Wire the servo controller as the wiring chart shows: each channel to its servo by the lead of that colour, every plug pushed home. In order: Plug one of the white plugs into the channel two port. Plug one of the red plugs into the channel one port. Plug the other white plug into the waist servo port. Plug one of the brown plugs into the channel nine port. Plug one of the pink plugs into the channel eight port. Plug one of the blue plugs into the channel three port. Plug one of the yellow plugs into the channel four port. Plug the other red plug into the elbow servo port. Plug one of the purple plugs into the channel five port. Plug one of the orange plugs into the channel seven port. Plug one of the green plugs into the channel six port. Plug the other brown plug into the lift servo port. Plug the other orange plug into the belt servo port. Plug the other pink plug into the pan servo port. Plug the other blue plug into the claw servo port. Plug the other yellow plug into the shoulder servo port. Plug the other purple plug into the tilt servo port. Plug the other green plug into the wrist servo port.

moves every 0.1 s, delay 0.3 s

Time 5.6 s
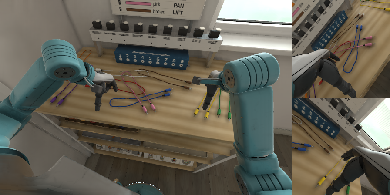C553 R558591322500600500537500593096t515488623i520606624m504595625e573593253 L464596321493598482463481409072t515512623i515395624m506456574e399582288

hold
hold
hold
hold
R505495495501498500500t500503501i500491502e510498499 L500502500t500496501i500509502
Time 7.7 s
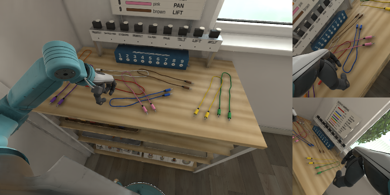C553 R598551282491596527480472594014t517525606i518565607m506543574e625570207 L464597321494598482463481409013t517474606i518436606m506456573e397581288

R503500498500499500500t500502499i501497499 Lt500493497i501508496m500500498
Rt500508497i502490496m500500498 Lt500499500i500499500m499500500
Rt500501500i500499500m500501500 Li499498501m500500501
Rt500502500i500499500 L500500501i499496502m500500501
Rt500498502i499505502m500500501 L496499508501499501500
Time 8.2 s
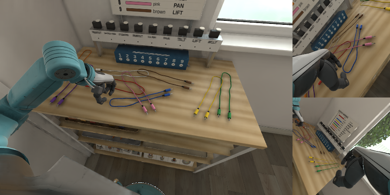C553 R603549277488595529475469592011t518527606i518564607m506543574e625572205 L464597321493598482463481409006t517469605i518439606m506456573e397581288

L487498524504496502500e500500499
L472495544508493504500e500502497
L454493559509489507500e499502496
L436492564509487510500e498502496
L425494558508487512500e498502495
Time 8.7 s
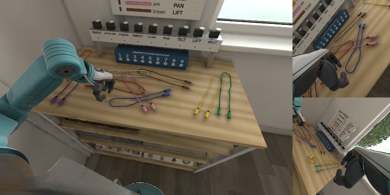C553 R603549277488595529475469592009t518529606i518564607m506544574e625571205 L460596328492599486467484407010t517471607i518436608m506456574e397581288

L423497544505487512500e497502495
L434498529502489510500e498501496
L456499515501493507500e499501497
L480500506501497504500e499500498
L494500501e499500499
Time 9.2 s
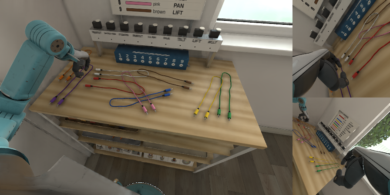C553 R603549277488595529475469592009t518529607i518564608m506543574e625571204 L424593356477597493491491401010t517471607i518436608m506456574e396582286

L499500500
L500500500500500501500
hold
B507499498
B521496494
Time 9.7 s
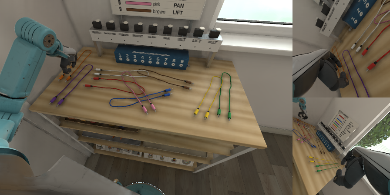C553 R603549277488595529475469592009t518529607i518564608m506543574e625571205 L415593358473596493496491400010t517471607i518436608m506456574e396582285

B536494490
B544493488
B543493488
B533494491
B516497496
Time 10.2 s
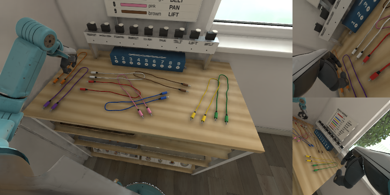C553 R603549277489595529475469592009t518529607i518564608m506543574e626571206 L415593359472596493496491400010t517471607i518436608m506456574e397582288

hold
R497498497
hold
hold
hold
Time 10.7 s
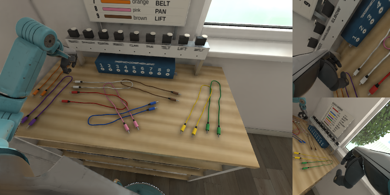C553 R603549277488595529475469592009t518529607i518564608m506543574e625571205 L415593359472596493496491400010t517471607i518436608m506456574e396582286

hold
L500507500
L501514501
L501523501
L501528501500499500500
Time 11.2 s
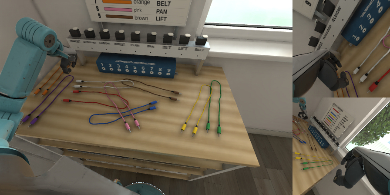C553 R603549277488595529475469592009t518529607i518564608m506543574e625571205 L415593359472596493496491400010t517471607i518436608m506456574e396582285

L501530501
L501528501
L500522501
L500517500
L500511500
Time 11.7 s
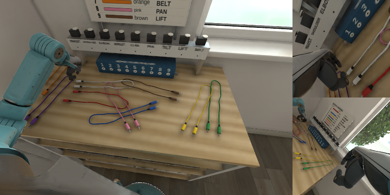C553 R603549277488595529475469592009t518529607i518564608m506543574e625571205 L416606359472596492497491400010t517471607i518436608m506456574e397587280

L501508500
hold
L500502500
hold
Lt501500500
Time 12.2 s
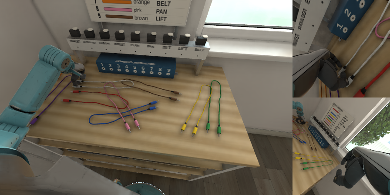C553 R603549277488595529475469592009t518529607i518564608m506543574e625571205 L416613359472596493497491400010t517471606i518436608m506456574e398589278

hold
hold
Lt501497500i500503500
Lt501495500i501505500
hold
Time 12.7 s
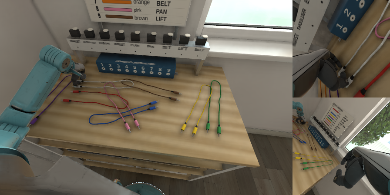C553 R603549277488595529475469592009t518529607i518564608m506543574e625571205 L416613359472596492497491400009t517470606i518436608m506456574e398589278

Li501505500
Li500505500
Li500505500
Lt501502500i500501500
L500501499t501497498i501504498m500500499
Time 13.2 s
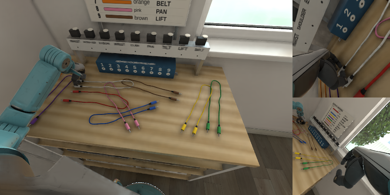C553 R603549277488595529475469592009t518529607i518564608m506543574e625571205 L416613359472596492497491400002t517466606i519441608m506456574e398589278

L500496499t501492495i501508495m500500497
L500490499t502488494i502511493
L500482500t501490495i502509494m500500497
L500478500t500494497i501506497m500500497
L500480500t500496497i501504497m500500497
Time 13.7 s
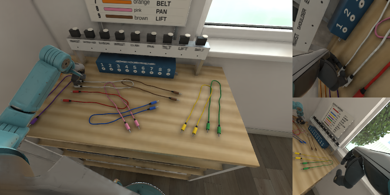C553 R603549277488595529475469592009t518529607i518564608m506543574e625571204 L416612359472596492497491400001t518466606i518444608m506456572e398589279

L500485500m500500497
L500492500m500500497
Lm500500497
hold
Lm500500497
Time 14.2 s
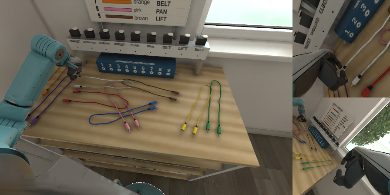C553 R603549277488595529475469592009t518529607i518564608m506543574e625571205 L416603359472596492497491400001t518466606i519443607m506456568e397586282

L500501500
L503504501502500500500
L507508502503500500500m500499499
L511513503505500500500
L513517503506500499500
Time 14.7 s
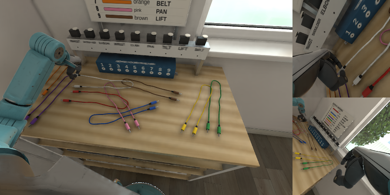C553 R603549277488595529475469592009t518529607i518564608m506543574e625571205 L416603359472596493497491400001t518466606i519443607m506456564e397586282

L510517502504500499500
L505515502502500500500
L502512501
L501508500501500500500
L500504500
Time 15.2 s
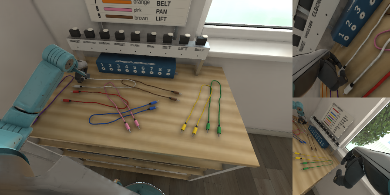C553 R603549277488595529475469592009t518529607i518564608m506543574e625571205 L421611361473596500497499400002t518466606i519443607m506455563e400591278

L500501500
hold
hold
Lt500498499i501503499
Lt500500501i500501500
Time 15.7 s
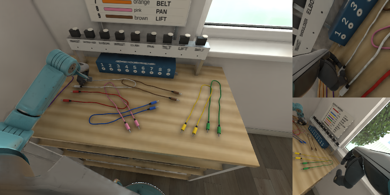C553 R603549277488595529475469592009t518529607i518564608m506543574e625571205 L422613361473596501497500400002t518466606i519443607m506455563e400592277

Lt500501500i500499500
Lt500502500i499498500
Lt500503501i499497500
Lt500503500i500497500
Lt500503500i500495500m500501504
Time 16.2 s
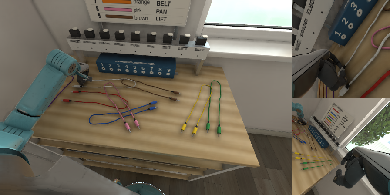C553 R603549277488595529475469592009t518529607i518564608m506543574e625571205 L422613361473596501497500400003t518467606i519442608m506455563e400592277

Lm500501507
Li499497500m500502507
Lm500500506
Lm500500505
hold
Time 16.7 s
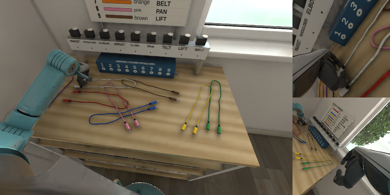C553 R603549277488595529475469592009t518529607i518564608m506543574e625571205 L422613361473596501497500400009t518470606i518436608m506457569e400592277

hold
L501500500
hold
hold
hold
hold
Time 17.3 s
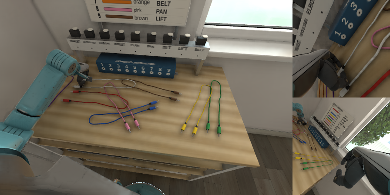C553 R603549277488595529475469592009t518529607i518564608m506543574e625571205 L422613361473596501497500400009t518471606i518436608m506457574e400592277

L500501500500496500500t500495500i501505500
L500501500500492500500
L500501500500492500500i501505500
L500500500500494500500i500505500
Lt500499500i500505500
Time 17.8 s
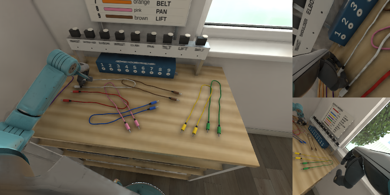C553 R603549277488595529475469592009t518529607i518564608m506543574e625571205 L422614361473596500501500400006t518469606i518438608m506457574e402592278

Lt500503500i500500499
Lt501497497i501503497m500500499
L500500500t501492495i502507495m500500497
L500495500t501489494i502510494
L500489500m500500497
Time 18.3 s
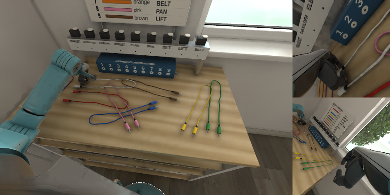C553 R603549277488595529475469592009t518529607i518564608m506543574e625571205 L422614361473596498508500400003t518467606i518442608m507457574e403593279

L499482500t501489495i502512494m500500497
L500478500t500493497i501509496m500500497
L500480500t500497499i501505498m500500497
L500485500m500500497
L500492500m500500497
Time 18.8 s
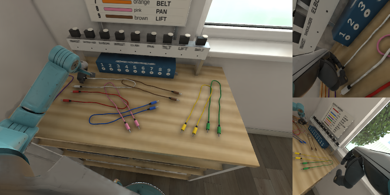C553 R603549277488595529475469592009t518529607i518564608m506543574e625571205 L422608361473596498508500400000t518465605i519444607m507457569e402591281

Lm500500497
hold
hold
L502499498500504500500m500499498
L505497496500510499500
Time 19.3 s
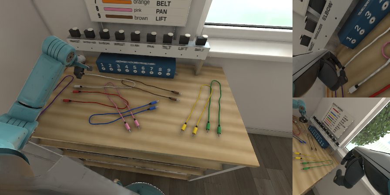C553 R603549277488595529475469592009t518529607i518564608m506543574e625571205 L422603361473596498508500400000t518465606i519444607m507457565e402590283

L509495492500518498500
L512493489500525497500
L514493487499529497500
L515492486499531497500t500495498i501506497m500499500
L516492486498531497500t500494497i501508496
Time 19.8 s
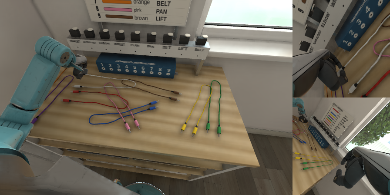C553 R603549277488595529475469592009t518529607i518564608m506543574e625571205 L426601358475597505483500401001t518465606i519444607m507456563e398589279

L516492487498531497500t500492496i502509495
L517493489498532497500t500491496i502510494
L517495492497532497500t500490495i502511493
L518498497497531498500t501489495
L520501502497531498500t501488494i502513492e505492520
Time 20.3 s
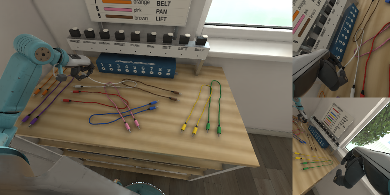C553 R603549277488595529475469592009t518529607i518564608m506543574e625571205 L434597352484598513436500423001t518465606i519444607m507455563e394586276

L522503505497531498500t502488495e510493525
L523504507497531499500e513492528
L522505508497530499500e517492530
L520506510497528499500e521494530
L516509513498522500500
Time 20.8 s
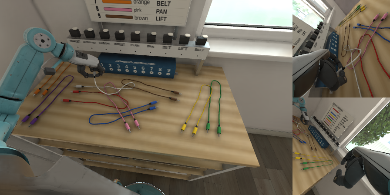C553 R603549277488595529475469592009t518529607i518564608m506543574e625571204 L445597352496599514404500471000t517465606i519444608m507455563e394581284

L512513517499514500500
L508516519500507500500
L504517520
L502514516500500500500
L502509511
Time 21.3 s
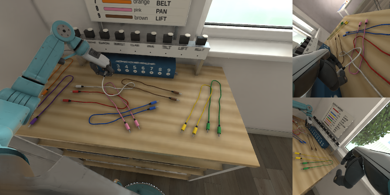C553 R602549277489595529475469592009t518529607i518564608m506543574e625571204 L454602359501599510401500510000t517465606i519445608m507455563e404578298

L501504506
L500502502
hold
hold
hold
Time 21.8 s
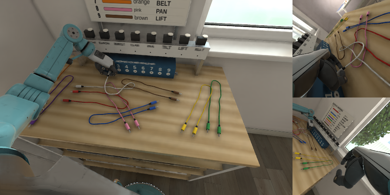C553 R603549277488595529475469592009t518529607i518564608m506543574e625571204 L455607365501600510401500512000t517465606i519445608m507455563e410578302

L500501501
L500503502
L500502503
L500500504
L500500504
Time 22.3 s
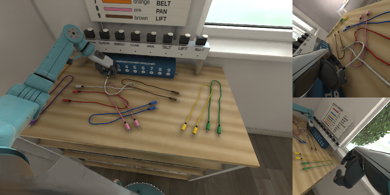C553 R603549277488595529475469592009t518529607i518564608m506543574e625571205 L455608366501599510401500511000t517465606i519445608m507455563e410578302

L501500504
L501500503501500500500
L500499503
L500500502501501500500
L500500502
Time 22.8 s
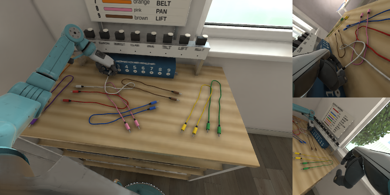C553 R603549277488595529475469592009t518529607i518564608m506543574e625571205 L455608367501599510401500511000t517465606i519445607m507455563e411577304

hold
hold
hold
L500498502503500500500t503485492i503514490
L500497504504501500500t503481489i504518487
L499497506503501499500t503480488i504518486
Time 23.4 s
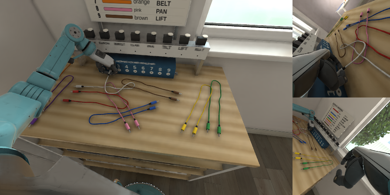C553 R603549277488595529475469592009t518529607i518564608m506543574e625571205 L455608368501599511401500512000t518465606i519445607m507455563e412577304

L499498508i504519486
L499499509
L499499509t502480488
L498500508
L498500507
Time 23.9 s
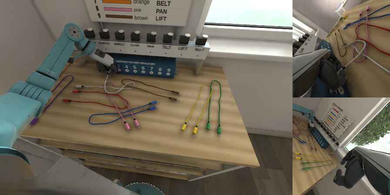C553 R603549277488595529475469592009t518529607i518564608m506543574e625571205 L455607370503599515401500514000t519465606i519445608m507455563e412577305

hold
hold
hold
L499500503t501489495i502511494
L500500501500500500500t499500500i500501500
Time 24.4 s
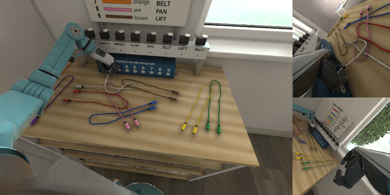C553 R603549277488595529475469592009t518529607i518564608m506543574e625571205 L455608371503599515401500514000t519464606i519445608m507455563e413576306

L500500500t500501500i500499500
L499499500t500502500i500498500
L498494497499499500500t500502499i500498499
L497487491500496500500t500503500i500498499
L493481481501489499500t500505501i500493499m500501504
L489479473501482499500t499503500i499493500m500502507
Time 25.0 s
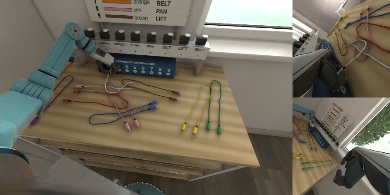C553 R603549277488595529475469592009t518529607i518564608m506543574e625571204 L455607371503599515401500514003t519466607i519442608m507455563e412576305

L485482468501474499500m500502507
L483486468502469498500m500500506e466508456
L480490473503467498500m500500505e474510457
L476494481503466499500e483511462
L474499487502466500500e491512468
